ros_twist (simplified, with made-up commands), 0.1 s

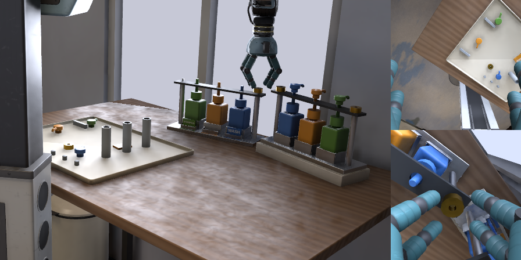R 501 -531 180, 0 -3 -100, 23 -97 3, 30, tips 19 -23 131, 19 23 131, -19 23 131, -19 -23 131. L 472 144 452, 0 0 -100, 0 -100 0, 112, tips 19 66 131, 19 -66 131, -19 -66 131, -19 66 131. Base. Camera -1075 -464 478, 96 7 -28, 9 -99 6

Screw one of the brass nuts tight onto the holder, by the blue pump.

right_twist: {linear: {x: -0.001, y: 0.003, z: -0.004}, angular: {x: 0.04, y: 0.04, z: 2.00}}
right_gripper: {position: 0.030}
right_thumb: {thumb_x: 0.000, thumb_y: 0.000, thumb_z: 0.000}
right_index: {index_x: 0.000, index_y: 0.000, index_z: 0.000}
right_middle: {middle_x: 0.000, middle_y: 0.000, middle_z: 0.000}
right_ring: {ring_x: 0.000, ring_y: 0.000, ring_z: 0.000}
left_twist: {linear: {x: 0.000, y: 0.000, z: 0.000}, angular: {x: 0.00, y: 0.00, z: 0.00}}
left_gripper: {position: 0.112}
left_thumb: {thumb_x: 0.000, thumb_y: 0.000, thumb_z: 0.000}
left_index: {index_x: 0.000, index_y: 0.000, index_z: 0.000}
left_middle: {middle_x: 0.000, middle_y: 0.000, middle_z: 0.000}
left_ring: {ring_x: 0.000, ring_y: 0.000, ring_z: 0.000}
cmd_vel: {linear: {x: 0.000, y: 0.000}, angular: {z: 0.00}}
